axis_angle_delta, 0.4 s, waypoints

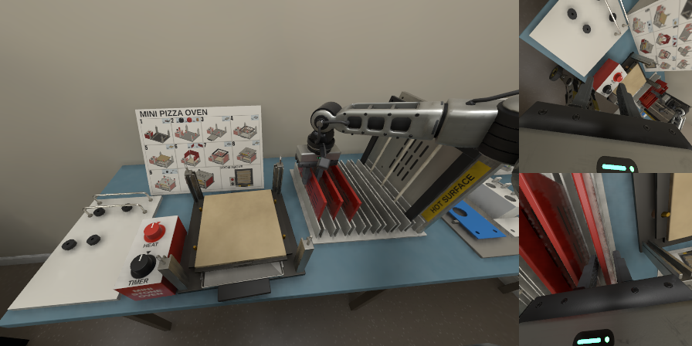R 495 -229 955, 0 -1 -100, 6 100 -1, 28. L 323 415 1135, 31 -40 -86, 48 -72 50, 43. Base. Head -8 42. Camera 123 -12 1343, 74 -10 -67, -14 -99 0

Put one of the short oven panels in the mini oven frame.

right position: 0.0 0.0 0.1; rotation: 0.50 -0.68 -0.53 0.1; gripper: 0.4
left position: 0.0 0.0 0.0
base: 0.0 0.0 0.0
head: 0.1 -0.2
